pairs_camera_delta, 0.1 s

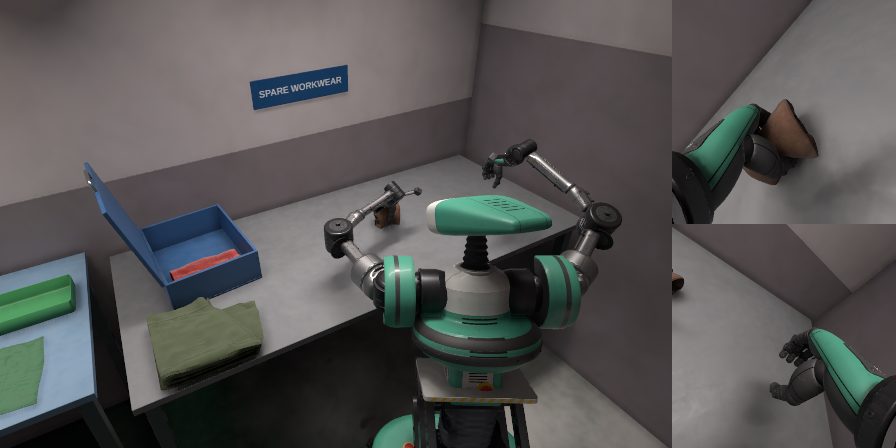R 586 -164 1666, 0 76 65, -26 -63 73, 43, tips 15 18 124, 21 76 125, 4 76 125, -12 76 122, -28 78 109. L 213 -18 1817, 4 82 57, 23 54 -81, 23, tips 16 -26 124, 21 -64 125, 4 -64 125, -13 -59 122, -27 -60 109. Base. Camera 1003, -4 -84 -55

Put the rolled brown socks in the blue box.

R: position x=+0 y=+0 z=+0 thumb thumb_x=+0 thumb_y=+0 thumb_z=+0 index index_x=+0 index_y=+0 index_z=+0 middle middle_x=+0 middle_y=+1 middle_z=+0 ring ring_x=-1 ring_y=+0 ring_z=+0 little little_x=+0 little_y=-1 little_z=+0 | L: position x=+0 y=+3 z=+0 rotation rx=-0.1 ry=-0.1 rz=+0.1 grip=-1 thumb thumb_x=+0 thumb_y=+1 thumb_z=+0 index index_x=+0 index_y=+2 index_z=-1 middle middle_x=+0 middle_y=+3 middle_z=+0 ring ring_x=+0 ring_y=+3 ring_z=+0 little little_x=+0 little_y=+1 little_z=+0 | base forward=+0 left=+0 turn_left=+0.0
